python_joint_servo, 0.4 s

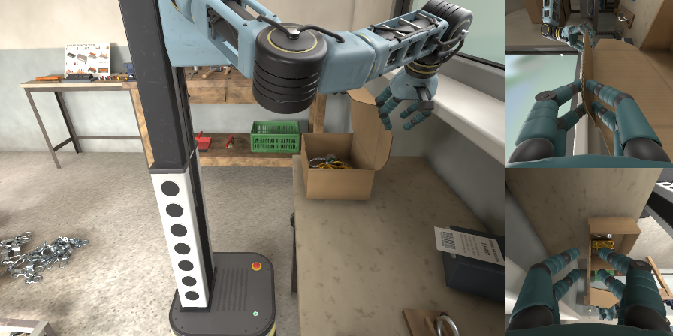R joints 47 54 -47 98 87 -84 -143, 490 -207 1086, 2 42 -91, -100 6 0, 25, tips 19 -20 131, 19 21 131, -19 20 131, -19 -21 131. L joints -3 42 -18 102 134 -47 -99, 455 114 1095, 37 -93 0, 1 1 -100, 0, tips 19 2 130, 19 -12 132, -19 -4 130, -19 10 131. Torso joints 868. Base. Camera 186 -855 1327, -4 87 -49, 100 3 -4
right.servo_j([0.828, 0.934, -0.822, 1.712, 1.519, -1.462, -2.491])
right.gripper.move(0.025)
right.move_thumb(0.019, -0.020, 0.131)
right.move_index(0.019, 0.021, 0.131)
right.move_middle(-0.019, 0.020, 0.131)
right.move_ring(-0.019, -0.021, 0.131)
left.servo_j([-0.056, 0.738, -0.314, 1.787, 2.335, -0.816, -1.720])
left.gripper.move(0.000)
left.move_thumb(0.019, 0.002, 0.130)
left.move_index(0.019, -0.012, 0.132)
left.move_middle(-0.019, -0.004, 0.130)
left.move_ring(-0.019, 0.010, 0.131)
torso.move(0.868)
base.move(0.000, 0.000, 0.000)

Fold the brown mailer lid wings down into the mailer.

right.servo_j([0.828, 0.935, -0.821, 1.712, 1.520, -1.462, -2.495])
right.move_index(0.019, 0.020, 0.131)
left.servo_j([-0.063, 0.555, -0.241, 1.622, 2.350, -1.012, -2.149])
left.gripper.move(0.001)
left.move_thumb(0.019, -0.005, 0.126)
left.move_index(0.019, 0.011, 0.120)
left.move_middle(-0.019, 0.009, 0.123)
left.move_ring(-0.019, -0.012, 0.120)
